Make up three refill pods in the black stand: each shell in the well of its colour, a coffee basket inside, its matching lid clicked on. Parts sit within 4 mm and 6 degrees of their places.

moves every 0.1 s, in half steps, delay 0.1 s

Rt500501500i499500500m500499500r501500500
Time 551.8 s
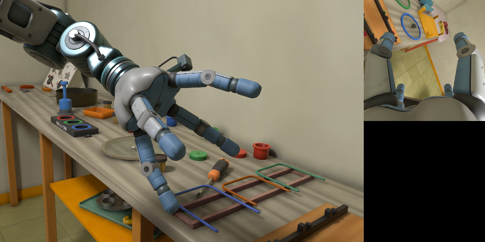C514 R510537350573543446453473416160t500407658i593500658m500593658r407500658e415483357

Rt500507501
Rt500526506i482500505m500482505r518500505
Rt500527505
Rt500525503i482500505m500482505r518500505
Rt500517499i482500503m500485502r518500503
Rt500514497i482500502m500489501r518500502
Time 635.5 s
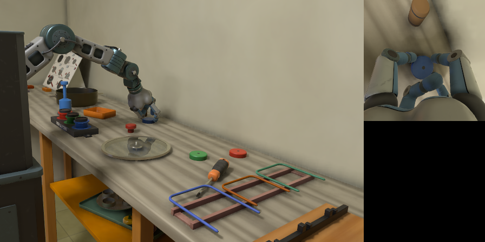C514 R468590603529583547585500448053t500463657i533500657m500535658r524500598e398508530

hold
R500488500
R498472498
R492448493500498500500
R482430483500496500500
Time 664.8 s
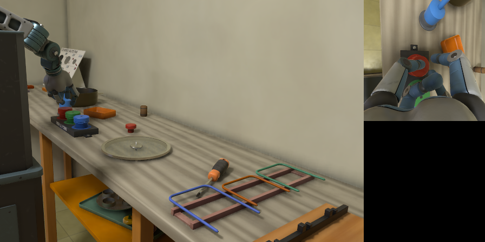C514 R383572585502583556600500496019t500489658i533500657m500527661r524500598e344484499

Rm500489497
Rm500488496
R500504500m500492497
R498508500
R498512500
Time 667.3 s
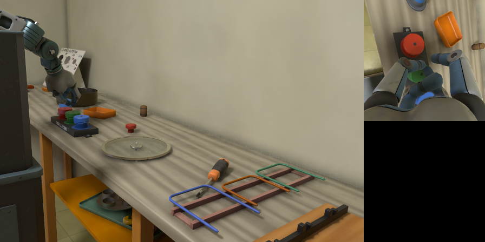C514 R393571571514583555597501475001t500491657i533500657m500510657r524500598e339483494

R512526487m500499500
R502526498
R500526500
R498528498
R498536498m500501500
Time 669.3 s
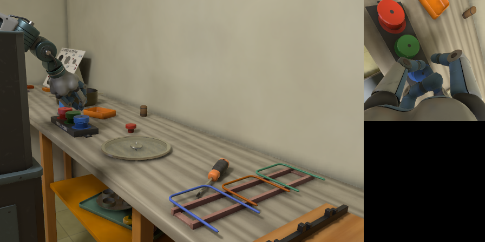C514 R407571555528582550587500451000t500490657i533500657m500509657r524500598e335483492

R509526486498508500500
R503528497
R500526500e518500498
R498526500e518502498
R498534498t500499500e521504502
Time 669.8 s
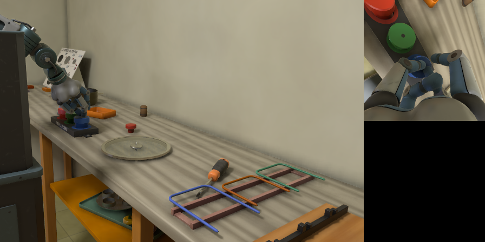C514 R409575552530582548585500447000t500491657i533500657m500509657r524500598e337483493

R500540500m500501501
R498544498t500498501
Rt500498502m500501502
Rt500498503
hold
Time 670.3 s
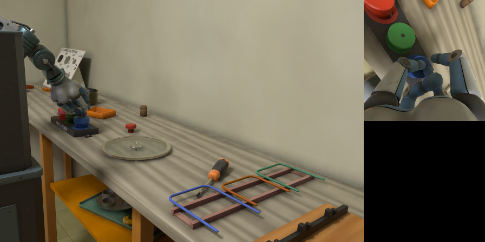C514 R409576552532580550585499447000t500491657i533500657m500509657r524500598e338483492

R498544500
R498540500
R498514500
R500484500
R500460502t500499500m500501500
R498446500
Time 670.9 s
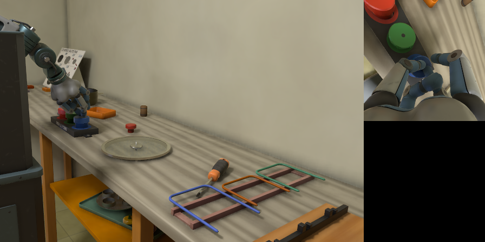C514 R409575552531582548584500446000t500491658i533500657m500509658r524500598e336483491

R498464500m500500499
hold
hold
hold
R500490498t500489500i489500500m500512500r490500529
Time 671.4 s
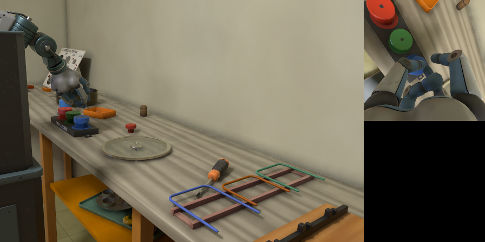C514 R409567552530583547584500447000t500490658i533500657m500510657r524500598e333483490

R497476495t500481499i501500500m500524500r445500559
R490458484t500471500i515500500m500534500r435500553
R481444471t500471500i523500500m500532500r445500529
R475446462t500477500i518500500r462500508
R475456460
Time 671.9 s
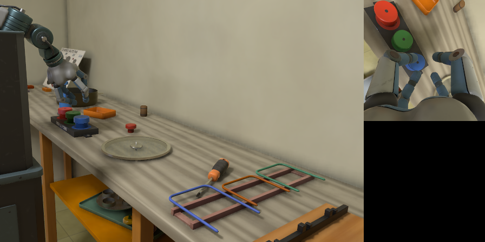C514 R407559549530583548585500447061t500461658i542500658m500541658r469500655e327483488

R479470468
R487484478
R494494489
hold
hold
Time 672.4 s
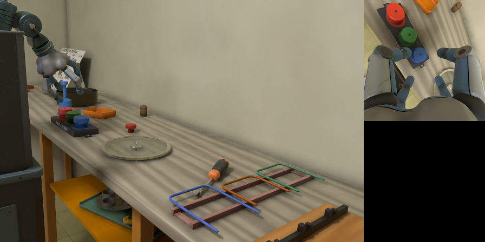C514 R402551542530583548585500447084t500448657i551500658m500551658r449500657e318484486

hold
hold
hold
hold
hold
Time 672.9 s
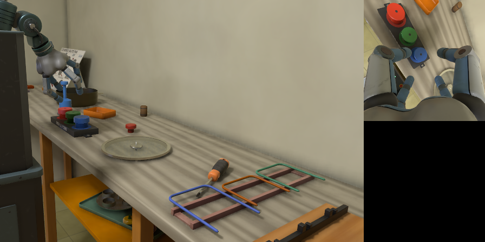C514 R402551542530583547585500447084t500448657i551500658m500551658r449500657e318484486

hold
hold
hold
hold
hold
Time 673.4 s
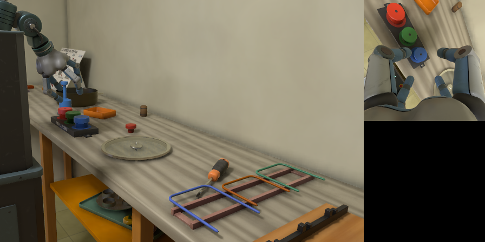C514 R402551542530583547585500447084t500448657i551500658m500551658r449500657e318484486

done
